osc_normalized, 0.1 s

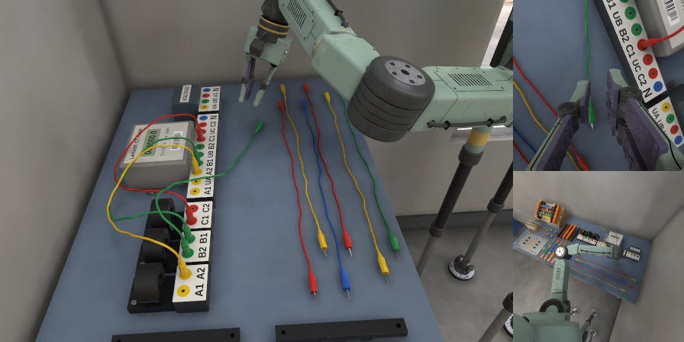R 645 -349 146, 38 1 -93, 63 -73 25, 18. Base. Camera 924 365 617, -26 -69 -68, -91 41 -6

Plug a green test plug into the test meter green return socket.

[-0.059, -0.092, -0.065, -0.020, 0.134, 0.012, 0.71, 0.000, 0.000, 0.000]
